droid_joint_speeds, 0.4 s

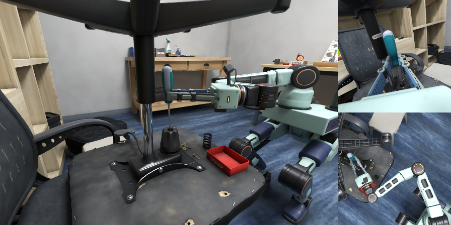R joints 43 98 91 115 -8 -100 84, 702 -30 775, 88 -47 0, -47 -88 1, 21. Torso joints 26. Base. Camera 942 390 886, -45 -83 -33, -88 47 0

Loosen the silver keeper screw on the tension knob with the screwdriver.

[0.57, -0.03, -0.06, 0.32, 0.10, 0.92, 0.02, 1.00, 0.000, 0.000, 0.000, 0.000]
